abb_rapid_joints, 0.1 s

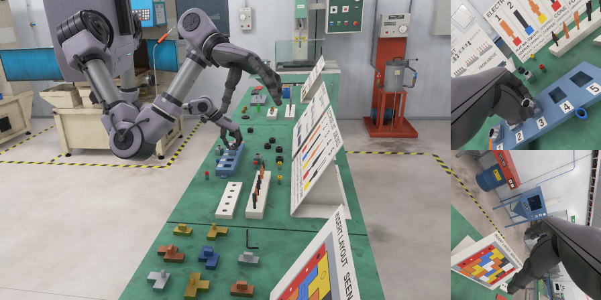R joints 25 32 122 -7 -104 -2, 482 -506 468, 2 -58 -82, 96 -23 19, 96, tips 15 -12 123, 26 105 124, 5 106 125, -16 106 122, -40 102 103. L joints -11 2 107 10 -57 -13, 426 261 71, 5 1 -100, -98 20 -5, 15, tips 15 -32 123, 22 -61 125, 5 -62 125, -12 -43 56, -28 -40 51. Torso joints 638. Base. Camera 453 -1246 666, -4 93 -38, 100 1 -6
T_ROB_R: MoveAbsJ [25.2,32.0,122.0,-6.7,-103.8,-1.5], vmax, fine, tool0;
T_ROB_R: g_MoveTo 96.0;
T_ROB_R: Set_thumb [15.0,-12.0,123.1];
T_ROB_R: Set_index [25.9,105.4,124.4];
T_ROB_R: Set_middle [5.0,106.2,125.3];
T_ROB_R: Set_ring [-16.1,106.2,121.7];
T_ROB_R: Set_little [-39.7,102.0,103.2];
T_ROB_L: MoveAbsJ [-10.8,2.1,106.9,9.7,-57.2,-13.4], vmax, fine, tool0;
T_ROB_L: g_MoveTo 15.1;
T_ROB_L: Set_thumb [14.7,-31.6,123.5];
T_ROB_L: Set_index [21.7,-61.3,125.1];
T_ROB_L: Set_middle [5.0,-62.1,125.0];
T_ROB_L: Set_ring [-11.8,-42.7,55.6];
T_ROB_L: Set_little [-27.7,-40.0,50.8];
Set_torso [637.9];
Set_base [0.0,0.0,0.0];

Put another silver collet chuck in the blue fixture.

T_ROB_L: MoveAbsJ [-10.8,2.1,106.7,9.7,-56.9,-13.4], vmax, fine, tool0;
T_ROB_L: g_MoveTo 0.3;
T_ROB_L: Set_thumb [16.9,-50.1,116.8];
T_ROB_L: Set_index [20.7,-51.1,121.8];
T_ROB_L: Set_middle [5.0,-53.8,121.5];
T_ROB_L: Set_ring [-11.6,-41.9,56.2];
T_ROB_L: Set_little [-27.4,-39.7,50.7];
Set_base [0.0,0.1,0.0];
